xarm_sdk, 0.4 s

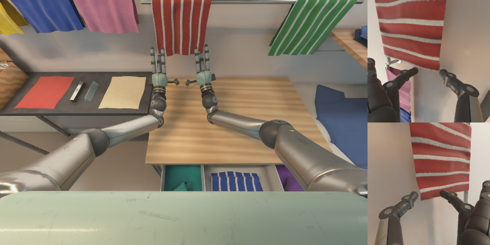R 780 -73 1031, 86 24 46, -47 1 88, 45, tips 0 -32 145, 23 103 129, 0 30 147, -23 102 129. L 772 115 1022, 91 -3 41, 41 -1 -91, 44, tips 0 32 145, 23 -102 129, 0 -30 147, -23 -102 129. Base. Head 0 57. Camera 126 0 1451, 54 0 -84, 0 -100 0
right.set_servo_cartesian([780.5, -72.6, 1030.6, 62.7, 6.8, 102.1])
right.set_gripper_position(300)
right.move_thumb(0.0, -32.0, 145.4)
right.move_index(23.0, 102.6, 129.0)
right.move_middle(0.0, 30.3, 146.8)
right.move_ring(-23.0, 102.3, 129.5)
left.set_servo_cartesian([772.2, 115.4, 1021.8, -65.5, 0.4, -91.6])
left.set_gripper_position(299)
left.move_thumb(0.0, 31.9, 145.0)
left.move_index(23.0, -102.4, 128.9)
left.move_middle(0.0, -30.2, 146.7)
left.move_ring(-23.0, -102.4, 128.9)
base.move(0.0, 0.0, 0.0)
head.move(0.1, 57.4)

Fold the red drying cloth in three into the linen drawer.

right.set_servo_cartesian([817.2, -73.6, 1030.5, 62.9, 6.8, 102.1])
right.set_gripper_position(301)
right.move_thumb(0.0, -31.2, 145.3)
right.move_index(23.0, 102.8, 129.2)
right.move_ring(-23.0, 101.8, 130.0)
left.set_servo_cartesian([805.9, 113.7, 1021.7, -65.8, 0.8, -92.0])
left.move_thumb(0.0, 31.8, 144.9)
left.move_index(23.0, -103.0, 128.6)
left.move_middle(0.0, -30.3, 146.6)
left.move_ring(-23.0, -103.0, 128.6)
base.move(-0.2, -0.1, 0.0)
head.move(0.1, 57.3)
